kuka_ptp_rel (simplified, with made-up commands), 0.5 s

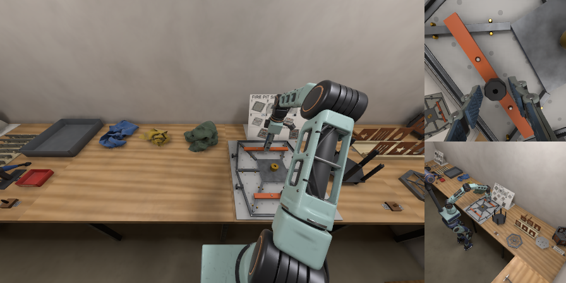R joints 29 51 18 73 -16 59 -82, 607 -195 916, 0 0 -100, -96 29 0, 49. Torso joints 371. Base. Camera 3 135 1512, 73 0 -69, 0 -100 0

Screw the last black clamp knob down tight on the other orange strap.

PTP_REL {A1 7.05, A2 2.39, A3 12.56, A4 0.32, A5 -11.28, A6 1.95, A7 -53.87}
